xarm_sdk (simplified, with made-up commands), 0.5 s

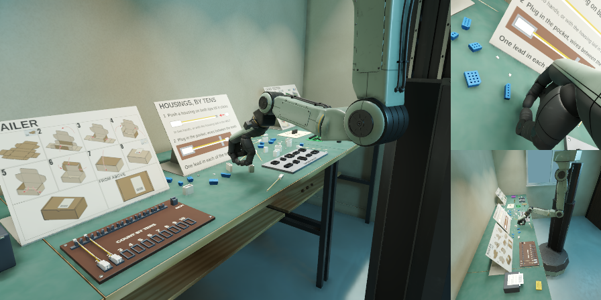R 298 -360 826, 0 0 -100, 58 -81 0, 0, tips 23 46 129, 25 66 131, 8 53 78, -14 50 70. Base. Camera 427 632 1157, -7 -96 -26, -100 8 -2
arm.set_servo_cartesian([297.6, -359.6, 825.9, 179.8, 0.2, 35.4])
arm.set_gripper_position(0)
arm.move_thumb(22.6, 45.5, 128.6)
arm.move_index(25.1, 65.7, 130.8)
arm.move_middle(8.2, 52.9, 77.8)
arm.move_ring(-13.6, 50.0, 70.0)
base.move(0.0, 0.0, 0.0)

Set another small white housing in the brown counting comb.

arm.set_servo_cartesian([289.3, -335.2, 826.3, 180.1, -0.1, 68.1])
arm.move_thumb(23.0, 50.7, 126.3)
arm.move_index(26.0, 59.9, 127.7)
arm.move_middle(8.2, 53.6, 76.6)
arm.move_ring(-13.6, 51.5, 66.9)
